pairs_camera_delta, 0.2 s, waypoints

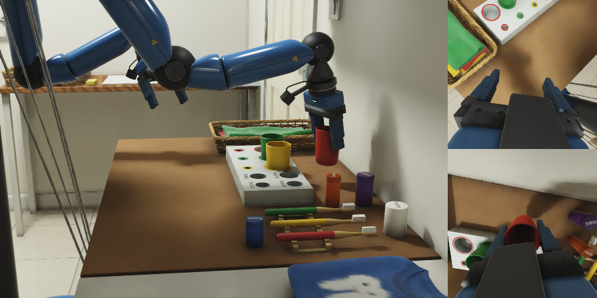R 249 -19 1330, 18 92 35, 45 24 -86, 60. L -152 -133 1539, 40 90 -17, -71 18 -68, 94. Base. Camera 447, 0 -96 -27

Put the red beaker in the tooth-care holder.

R: position x=-16 y=-20 z=+53 rotation rx=+0.0 ry=-2.9 rz=-0.8 grip=-5 | L: position x=+0 y=+0 z=+0 rotation rx=+0.4 ry=-0.4 rz=-0.1 | base forward=+0 left=+0 turn_left=+0.1
